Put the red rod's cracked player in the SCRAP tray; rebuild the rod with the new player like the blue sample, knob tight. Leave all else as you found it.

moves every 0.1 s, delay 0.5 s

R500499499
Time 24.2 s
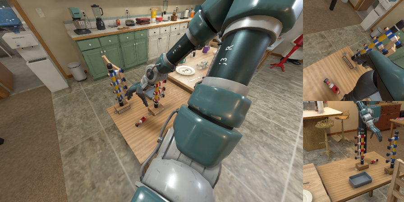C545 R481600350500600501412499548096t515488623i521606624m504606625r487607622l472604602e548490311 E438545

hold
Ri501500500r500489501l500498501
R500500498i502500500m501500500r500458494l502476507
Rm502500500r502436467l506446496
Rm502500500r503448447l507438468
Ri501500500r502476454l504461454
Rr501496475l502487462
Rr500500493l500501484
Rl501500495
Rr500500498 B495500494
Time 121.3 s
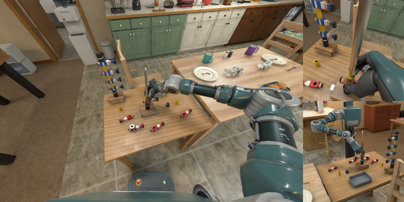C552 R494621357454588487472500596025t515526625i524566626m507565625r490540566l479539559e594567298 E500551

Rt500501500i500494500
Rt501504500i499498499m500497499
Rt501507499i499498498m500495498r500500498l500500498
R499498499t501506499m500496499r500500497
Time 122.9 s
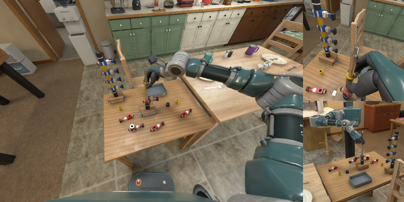C552 R494588357454588488473499596014t515528624i524558625m507557626r490541561l478540555e595549298 E500551

R508471505500499499500
R516491509
R526514515500499500500t500506499
R531529517500498501500
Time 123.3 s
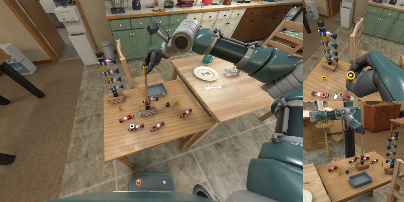C552 R494564357454588488473499596014t515528624i524558625m507556626r490541560l479540554e593538298 E500551

R528542516500497500500r499500499l500501499
R521549513500495500500t500506498e511525494
R513555509500494500500
R509556506501494500500
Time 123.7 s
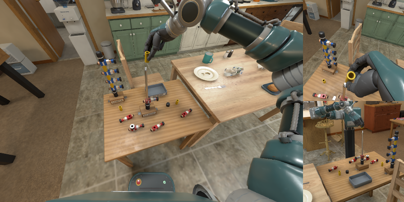C552 R499555360455588487472500596014t515528624i524558625m507556626r490541560l479540554e595538297 E500551

R508557505501494500500
R508557505500493500500
R508557506500493500500e497527501
R507557505500494500500e495525502
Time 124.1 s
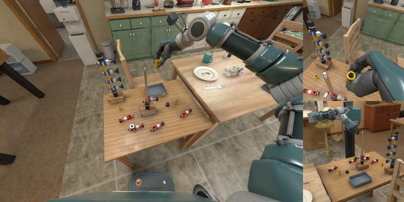C552 R510572367455588484466500594014t515529624i524558625m507557626r490541559l479541554e599548295 E500551

R506557504501495500500
R505557503501495500500
R503557502500496500500
R501557500500498500500
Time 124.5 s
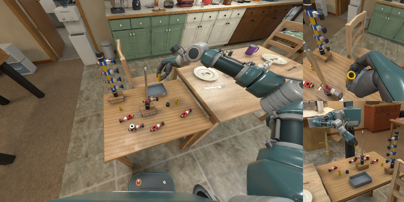C552 R514597370457588480457500590014t515529624i524558625m507557626r490541559l478541553e599560294 E500551

R500557499500499500500e488528500
R500554499501499500500e487526500
R500547499e487524500
R499540498
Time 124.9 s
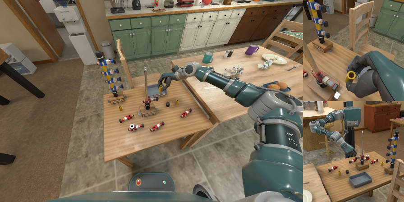C552 R517621372459588477450499587014t515529624i524558625m507557626r490541559l478541553e596572295 E500551

R499529499
R499520499
R499509499
hold
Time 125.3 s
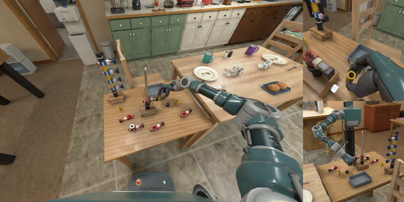C552 R518644372459588476448500585014t515529624i524558625m507557626r490541559l478541553e591583295 E500551

hold
hold
hold
hold
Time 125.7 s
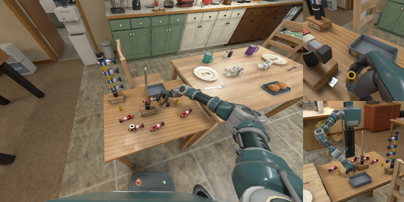C552 R518656372460588476448499586014t515529624i524558625m507557626r490541559l478541553e588589294 E500551

R500499499t499506499m499497498
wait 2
R499499499
hold
Rt500503500i500499500m500498500
R499499499500498500500t501500500i500499500m500499500
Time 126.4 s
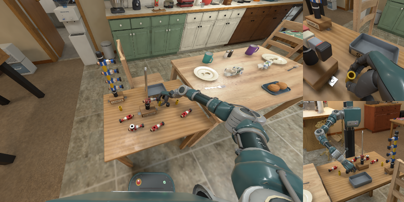C552 R518656372460588476448499586014t515528624i524558625m506556625r490541559l478541553e588589294 E500551

Rt500499500i500501500m500501500
R499499499500500500500t500498500i500502500m500502500
R499498499t500498500i500503500m500503500
R499498499500500500500t500497500i500503500m500503500
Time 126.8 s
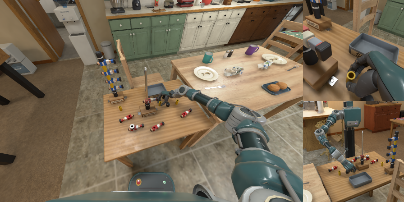C552 R518656372460588476448499586014t514528624i524558625m506557625r490541559l478541553e588589294 E500551

R502493501t500493500i500510500m500512500r500500502l500500502
R508485505500501500500t500488500i500515500m500517500r500498503
R515473508500502500500t500489500i500515500m500517500r501498503
R518464507500503499500t500494500i500510500r500499503l500500502e514479499
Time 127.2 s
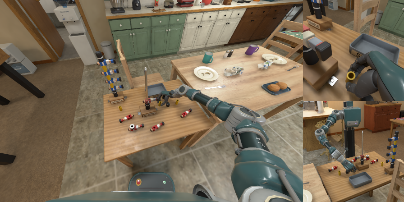C552 R518655372460588476447499585018t515526625i524560625m506559626r490541559l478541553e588589294 E500551

R512457499501506498500r500500502e521472496
R502453487501511497500r500500502e529465488
R490453477501512497500r500500502l500500501e526463489
R479454474501510497500e518465493
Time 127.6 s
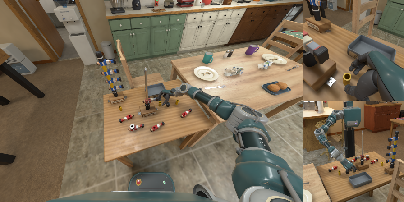C552 R521650374459588476449499586043t515516625i524574625m506574626r490540562l478541555e590586294 E500551

R469459476501508497500l500500501e507473500
R461465478500507497500r500501501
R460474481500506497500l501498502
R465484485500505498500
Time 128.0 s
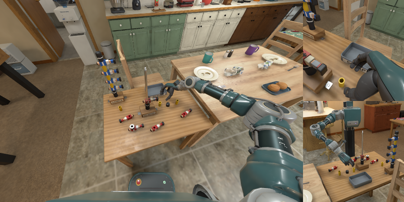C552 R523631370459590483460499592050t514514625i524579625m506579626r490539564l478541557e600572291 E500551

R476491491500504499500
hold
hold
hold
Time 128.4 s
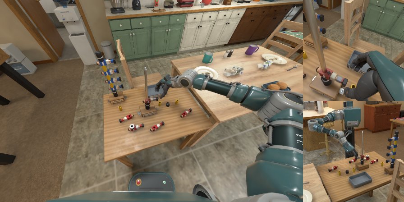C552 R509617362462592488469499595050t515514625i524579625m506579626r490540566l478540558e600563293 E500551

hold
R498500498
R498501498
hold
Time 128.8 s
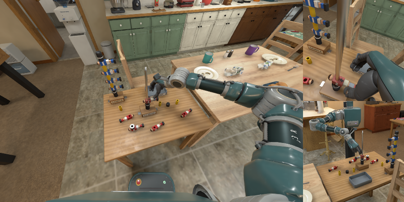C552 R503614360462592490473500596050t515514625i524579625m506579626r490540566l479539559e598563295 E500551

hold
hold
R494508498t500505500i500495500m500494500
R489517497
R485525496500499499500t500505500i500495500
